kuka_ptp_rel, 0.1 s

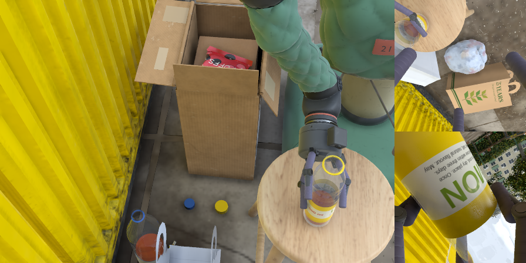R joints 24 48 54 92 -19 -92 -25, 514 -182 553, 98 0 -21, 0 100 0, 77. L joints -25 47 8 83 -23 53 40, 553 -55 729, 0 0 -100, 0 100 0, 102. Torso joints 11. Camera 947 -302 1443, -53 -12 -84, -13 99 -6

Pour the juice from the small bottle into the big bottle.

R: PTP_REL {A1 -0.71, A2 -1.90, A3 0.10, A4 1.69, A5 0.70, A6 0.06, A7 0.20}
R: GRIP(74.5)
